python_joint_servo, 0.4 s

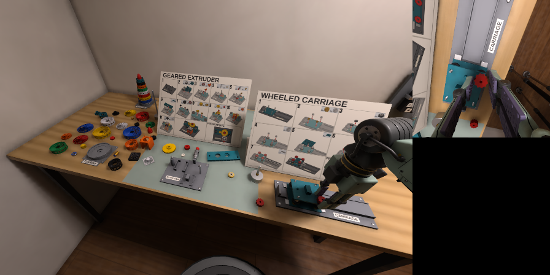R joints 98 104 -80 116 -73 92 94, 560 -262 73, 0 1 -100, -96 -26 0, 29. Torso joints 604. Base. Camera 238 21 523, 73 18 -65, 24 -97 0
arm.servo_j([1.718, 1.813, -1.404, 2.027, -1.276, 1.607, 1.638])
arm.gripper.move(0.029)
torso.move(0.604)
base.move(0.000, 0.000, 0.000)

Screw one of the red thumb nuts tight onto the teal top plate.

arm.servo_j([1.706, 1.754, -1.370, 2.028, -1.315, 1.664, 1.008])
arm.gripper.move(0.015)
